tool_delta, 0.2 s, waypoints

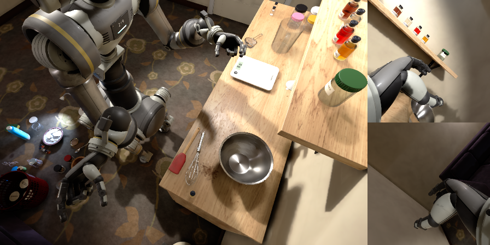R -198 404 16, 35 1 -94, -94 1 -35, 43, tips 13 1 104, 13 77 105, 5 37 62, -9 34 55, -18 33 50. L 151 455 490, -13 -3 -99, -97 20 12, 63, tips 13 -1 104, 20 -75 105, 5 -78 105, -9 -33 56, -18 -32 50. Camera 769, 0 89 45, 100 0 0

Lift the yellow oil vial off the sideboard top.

R460482507508500485487t500509500i500492500m500500500r500500500l500500500 L494500506497494500482t500489500i500509500m500511500r500500500l500500500
